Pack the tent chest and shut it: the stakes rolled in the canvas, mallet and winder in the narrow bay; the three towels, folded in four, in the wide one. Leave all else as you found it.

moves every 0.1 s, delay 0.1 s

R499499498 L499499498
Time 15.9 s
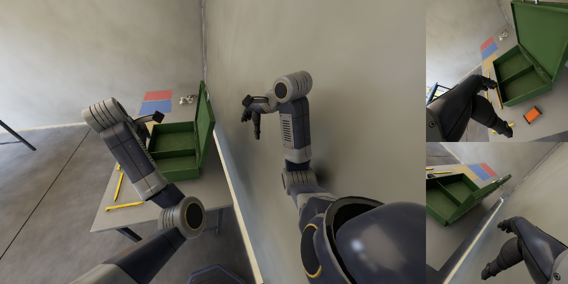C544 R537589363500600499471500596096t515488623i521606624m504606625r487607622l472604602e569605311 L435597344500600500529500404096t515512623i521394624m504394625r487393622l472396602e480598280 E483543

E508498
E530495
E561489
L499500499 E593483
E621478
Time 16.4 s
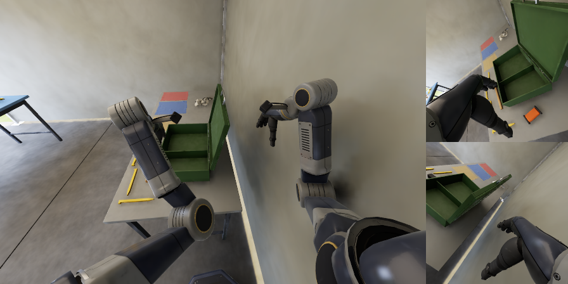C541 R564590351500600499492501600096t515488623i521606624m504606625r487607622l472604602e585606294 L461598355500600500508500400096t515512623i521394624m504394625r487393622l472396602e491599282 E496541

E640474
E649472
E647473
E633476
E609480
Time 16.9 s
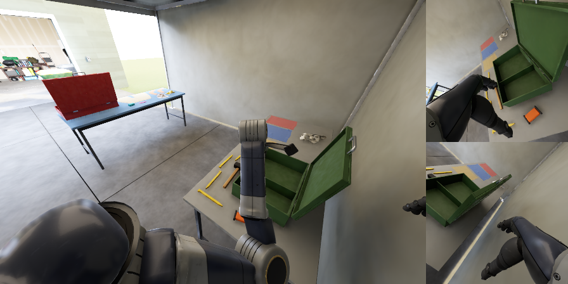C533 R633594270499600500564501577096t515488623i521606624m504606625r487607622l472604602e608609214 L561602344500600500436500423096t515512623i521394624m504394625r487393622l472396602e532603271 E540533

E576486
hold
hold
hold
hold
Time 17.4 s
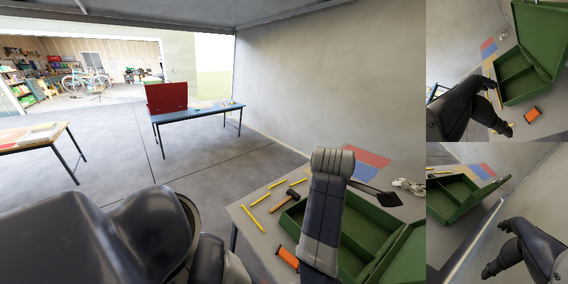C530 R639595233499600500582501558096t515488623i521606624m504606625r487607622l472604602e601610186 L590603324500600500418500442096t515512623i521394624m504394625r487393622l472396602e542604261 E555530

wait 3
E495502
E476509
E445520
E411532
E384542
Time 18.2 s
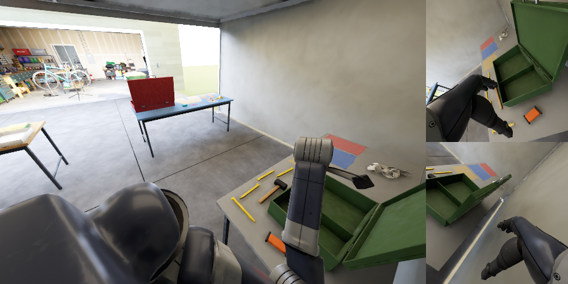C533 R637594252499600500573501568096t515488623i521606624m504606625r487607622l472604602e605609200 L576602335500600500427500432096t515512623i521394624m504394625r487393622l472396602e537603267 E547533

E368548
E366549
E379544
E406534
E442521
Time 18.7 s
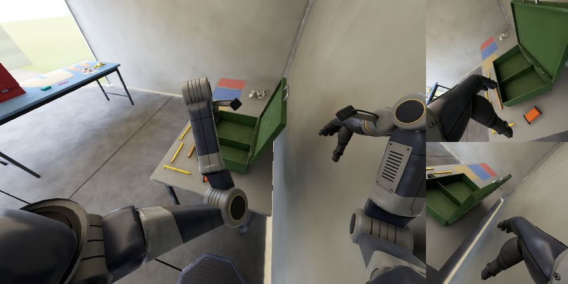C548 R585587339500600499509501600096t515488623i521606624m504606625r487607622l472604602e596603279 L484596361500600500490500400096t515512623i521394624m504394625r487393622l472396602e501596284 E506548

hold
hold
hold
hold
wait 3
B500504500
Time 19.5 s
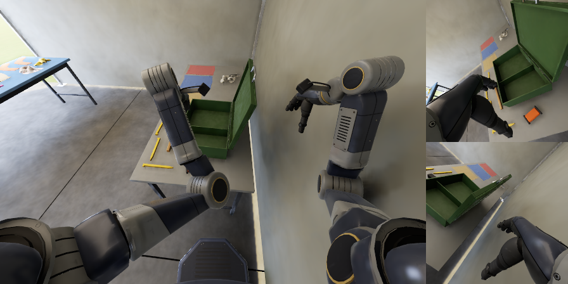C550 R574587348500600499500501600096t515488623i521606624m504606625r487607622l472604602e590602289 L471595359500600500500500400096t515512623i521394624m504394625r487393622l472396602e495596284 E500550

B500511500
B499519500
B499527500
B498535500
B498543500
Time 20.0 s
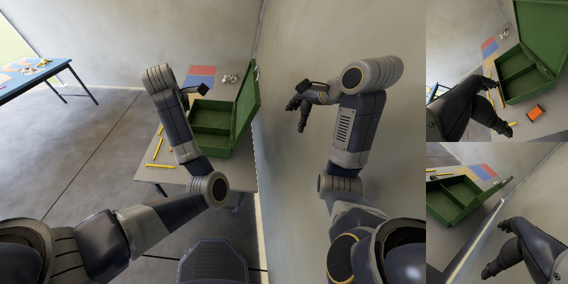C550 R573587348499600499500501600096t515488623i521606624m504606625r487607622l472604602e586602289 L470595359500600500500500400096t515512623i521394624m504394625r487393622l472396602e491596284 E500550

B498549500
B498554500
B498559500
B498563500
B497566500
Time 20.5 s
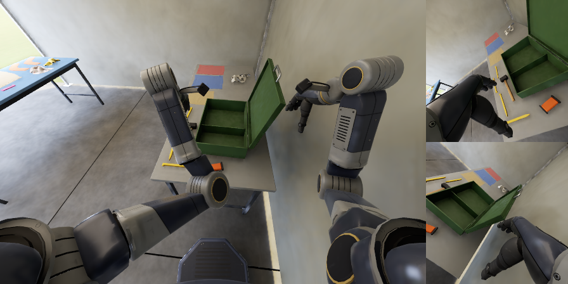C550 R573587348500600499500501600096t515488623i521606624m504606625r487607622l472604602e586602289 L471595359500600500500500400096t515512623i521394624m504394625r487393622l472396602e491596284 E500550

B497569500
B497570500
B497570500
B497569500
B498567500
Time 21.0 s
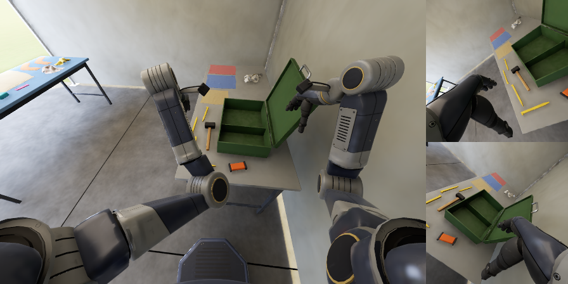C550 R573587348500600499500501600096t515488623i521606624m504606625r487607622l472604602e590602289 L471595359500600500500500400096t515512623i521394624m504394625r487393622l472396602e496596285 E500550

B498564500
B498561500
B497556500
B498550500
B498544500
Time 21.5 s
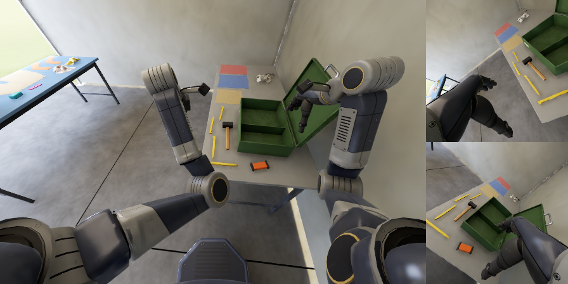C550 R574587348500600499500501600096t515488623i521606624m504606625r487607622l472604602e591602289 L471595359500600500500500400096t515512623i521394624m504394625r487393622l472396602e496596284 E500550

B498537500
B499529500
B500522500
B500514500
hold
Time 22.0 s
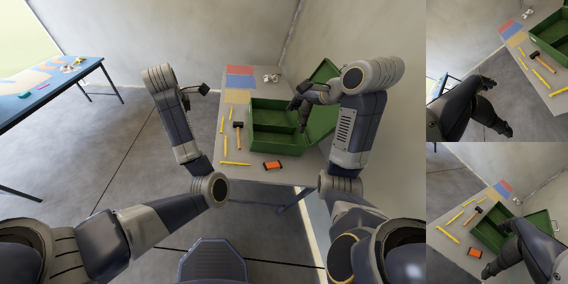C550 R574586348500600499500501600096t515488623i521606624m504606625r487607622l472604602e591602289 L471595359500600500500500400096t515512623i521394624m504394625r487393622l472396602e496596285 E500550

B500503497
B500507492
B500513486
B500519480
B500525474
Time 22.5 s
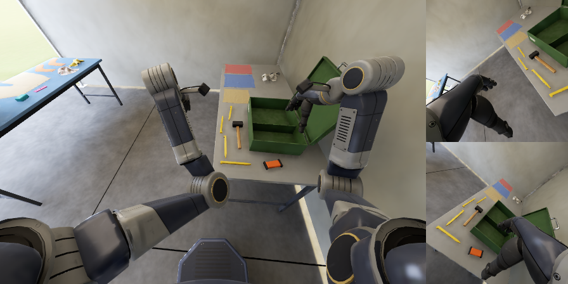C550 R573587348499600499500501600096t515488623i521606624m504606625r487607622l472604602e588602288 L471595359499600500500500400096t515512623i521394624m504394625r487393622l472396602e493596284 E500550

B501530468
B501534463
B501539458
B502543453
B503548448
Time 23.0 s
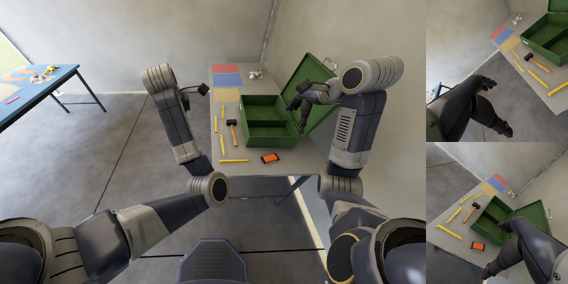C550 R573587348500600499500501600096t515488623i521606624m504606625r487607622l472604602e590602289 L471595359500600500500500400096t515512623i521394624m504394625r487393622l472396602e495596284 E500550

B503552444
B503556440
B503559436
B504562433
B504565430
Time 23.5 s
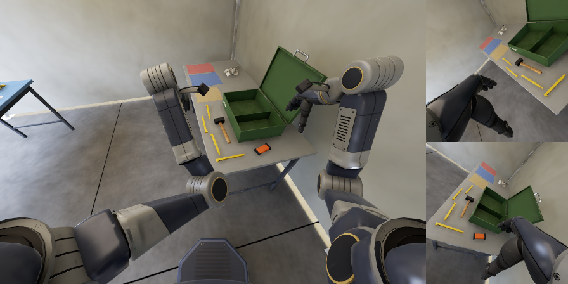C550 R573587348500600500500500600096t515488623i521606624m504606625r487607622l472604602e588602287 L471595359500600500500500400096t515512623i521394624m504394625r487393622l472396602e493596285 E500550

B504568427
B505570425
B505571423
B505572422
B505573421
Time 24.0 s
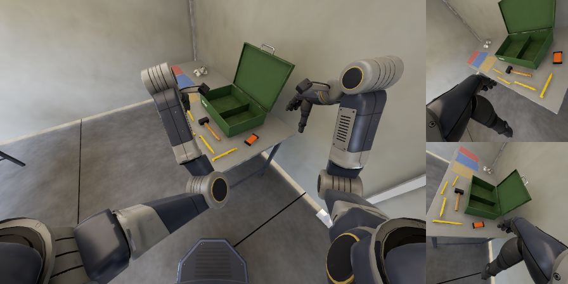C550 R573587348500600500500500600096t515488623i521606624m504606625r487607622l472604602e588602287 L471595359500600500500500400096t515512623i521394624m504394625r487393622l472396602e493596285 E500550

B506573421
B506573421
B505573421
B505572422
B505571423
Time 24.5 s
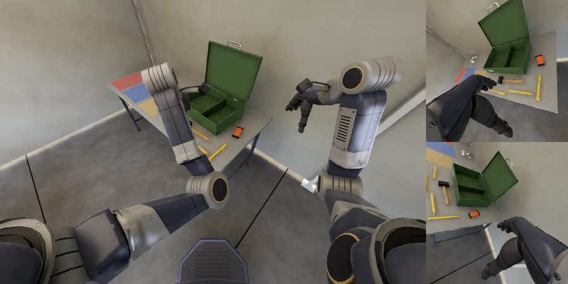C550 R574587348500600499500501600096t515488623i521606624m504606625r487607622l472604602e590602289 L471595359500600500500500400096t515512623i521394624m504394625r487393622l472396602e495596285 E500550

B505569425
B504567427
B504565430
B504562433
B504559437
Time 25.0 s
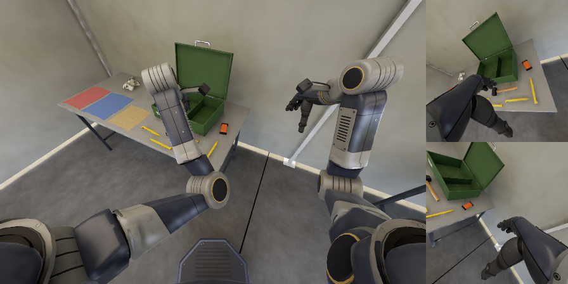C550 R574587348500600500500500600096t515488623i521606624m504606625r487607622l472604602e589602287 L471595359500600500500500400096t515512623i521394624m504394625r487393622l472396602e494596285 E500550

B503555440
B503551444
B502547449
B502543454
B501539459
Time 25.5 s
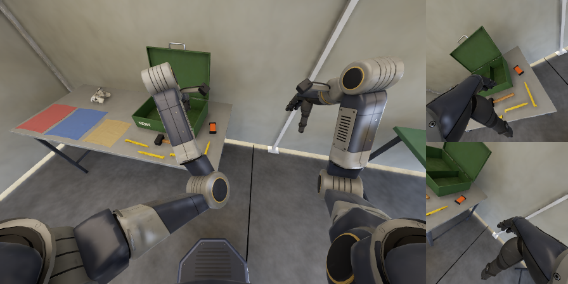C550 R574587348500600499500501600096t515488623i521606624m504606625r487607622l472604602e590602287 L471595359500600500500500400096t515512623i521394624m504394625r487393622l472396602e495596285 E500550

B501534464
B501529469
B501523474
B500518480
B500513486
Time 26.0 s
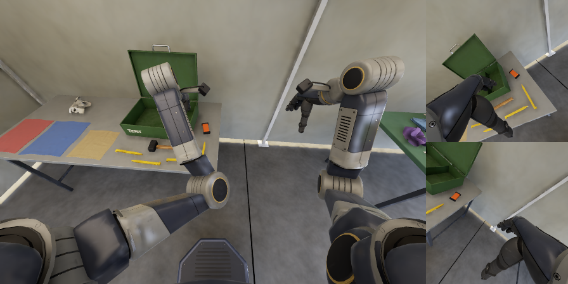C550 R574587348500600500500500600096t515488623i521606624m504606625r487607622l472604602e591602289 L471595359500600500500500400096t515512623i521394624m504394625r487393622l472396602e496596285 E500550

B500507492
B500503498
B501505500
B502512500
B503520500
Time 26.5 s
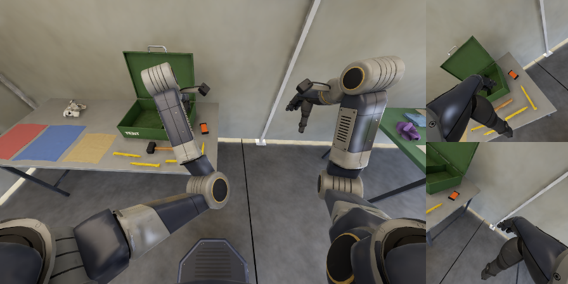C550 R573587348499600500500500600096t515488623i521606624m504606625r487607622l472604602e590602289 L471595359500600500500500400096t515512623i521394624m504394625r487393622l472396602e495596285 E500550

B504527500
B506534500
B507541500
B508547500
B509551500
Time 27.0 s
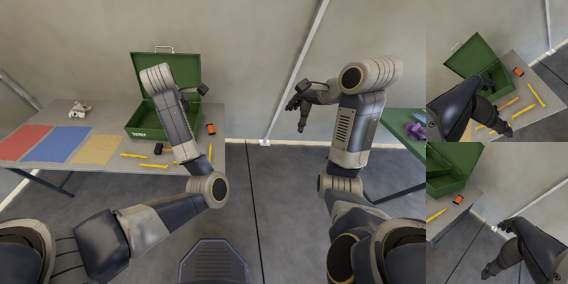C550 R573587348500600499499501600096t515488623i521606624m504606625r487607622l472604602e587602290 L470595359500600500500500400096t515512623i521394624m504394625r487393622l472396602e492596285 E500550

B510556500
B510560499
R498499499 B511564499
B511567500
B511569500
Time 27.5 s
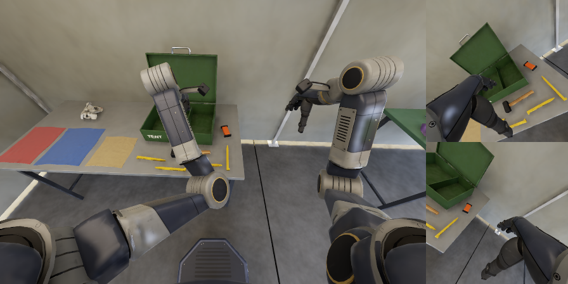C550 R573587348500600499500501600096t515488623i521606624m504606625r487607622l472604602e589602289 L471595359500600500500500400096t515512623i521394624m504394625r487393622l472396602e495596285 E500550

B512570500
B512570500
B512570499
B512569499
B511567500
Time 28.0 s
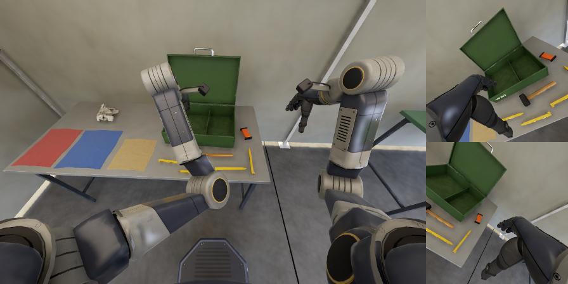C550 R574587348500600499500501600096t515488623i521606624m504606625r487607622l472604602e590602289 L471595359500600500500500400096t515512623i521394624m504394625r487393622l472396602e495596284 E500550

B510564500
B510561500
B510557500
B509553500
B508547499
